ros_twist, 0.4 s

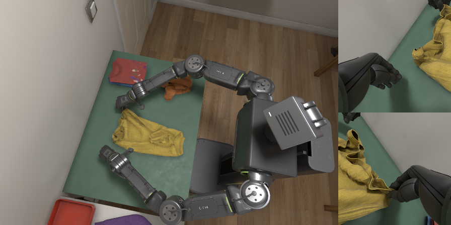R 699 -116 56, 12 6 -99, 89 43 14, 0, tips 13 33 105, 18 44 106, 4 42 105, -11 38 103, -23 40 92. L 696 132 57, 12 -6 -99, -90 41 -14, 0, tips 12 -42 104, 19 -43 106, 3 -41 106, -11 -39 102, -23 -40 92. Base. Camera 423 269 1155, 1 -36 -93, -98 -20 7

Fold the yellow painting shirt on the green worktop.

right_twist: {linear: {x: 0.001, y: 0.000, z: -0.001}, angular: {x: 0.00, y: 0.00, z: 0.00}}
right_gripper: {position: 0.000}
right_thumb: {thumb_x: 0.000, thumb_y: 0.000, thumb_z: 0.000}
right_index: {index_x: 0.000, index_y: 0.000, index_z: 0.000}
right_middle: {middle_x: 0.000, middle_y: 0.000, middle_z: 0.000}
right_ring: {ring_x: 0.000, ring_y: 0.000, ring_z: 0.000}
right_little: {little_x: 0.000, little_y: 0.000, little_z: 0.000}
left_twist: {linear: {x: 0.001, y: 0.000, z: 0.000}, angular: {x: 0.00, y: 0.00, z: 0.00}}
left_gripper: {position: 0.000}
left_thumb: {thumb_x: -0.003, thumb_y: 0.025, thumb_z: 0.012}
left_index: {index_x: 0.002, index_y: -0.013, index_z: 0.006}
left_middle: {middle_x: 0.000, middle_y: -0.009, middle_z: 0.004}
left_ring: {ring_x: 0.000, ring_y: -0.004, ring_z: 0.000}
left_little: {little_x: -0.001, little_y: -0.003, little_z: 0.000}
cmd_vel: {linear: {x: 0.000, y: 0.000}, angular: {z: 0.000}}
